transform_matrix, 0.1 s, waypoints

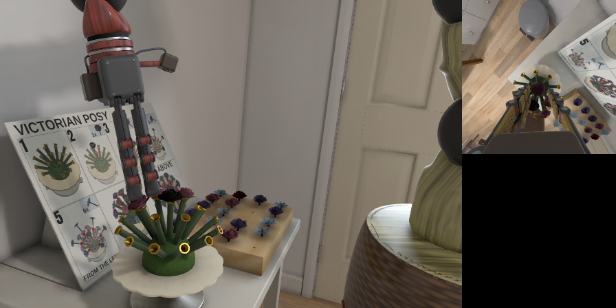R 566 136 204, -23 3 -97, 57 -80 -16, 41. Base. Camera 368 641 390, 11 -96 -25, -99 -14 7
matrix: 0.789 0.572 -0.225 0.566 0.593 -0.805 0.034 0.136 -0.162 -0.160 -0.974 0.204; gripper: 0.041
base: 0.000 0.000 0.000

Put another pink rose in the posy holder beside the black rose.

matrix: 0.783 0.601 -0.163 0.544 0.616 -0.786 0.060 0.078 -0.092 -0.147 -0.985 0.243
